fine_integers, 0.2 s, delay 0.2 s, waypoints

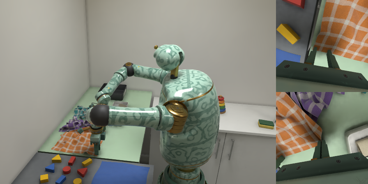R 513 -73 29, 0 0 -100, -9 -100 0, 2. L 491 127 15, 0 1 -100, 10 -99 -1, 34. Base. Camera 128 1188 857, 13 -91 -40, -99 -15 3
51311,-7318,2900,31353,-1345,45,181,49065,12707,1531,-31278,-1591,17,3399,0,0,0

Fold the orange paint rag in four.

51297,-7269,2888,31341,-1560,39,0,49033,12710,1109,-31278,-1583,12,3399,-30,0,1
